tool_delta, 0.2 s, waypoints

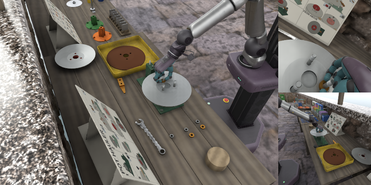R 126 788 812, 4 100 -9, -91 0 -41, 8, tips 18 31 106, 18 62 109, 7 45 62, -10 43 56, -22 42 51. Base. Camera 1674, 1 73 68, 100 -1 0

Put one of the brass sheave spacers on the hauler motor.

R500500501500500500504t500496500i500503500m500499501r500500500l500500500 B500500500
